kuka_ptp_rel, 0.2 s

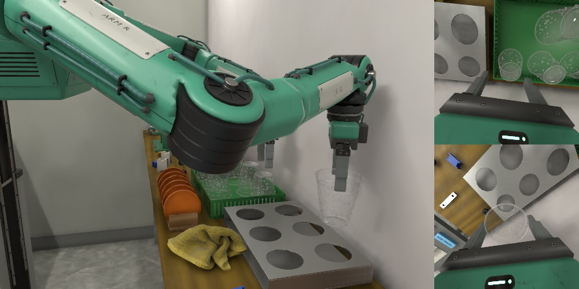R joints 56 26 -57 81 57 -98 64, 670 -168 220, 1 2 -100, 36 93 2, 88. L joints 72 37 -95 90 76 -73 58, 603 184 155, 0 -4 -100, -4 100 -4, 78. Torso joints 817. Base. Camera 347 -817 452, 11 97 -23, 99 -11 0

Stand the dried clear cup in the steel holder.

R: PTP_REL {A1 -1.02, A2 -0.61, A3 -1.86, A4 -3.43, A5 -0.39, A6 3.12, A7 -1.78}
R: GRIP(86.0)
L: PTP_REL {A1 0.86, A2 -0.72, A3 -1.67, A4 -0.48, A5 -0.49, A6 0.09, A7 1.06}
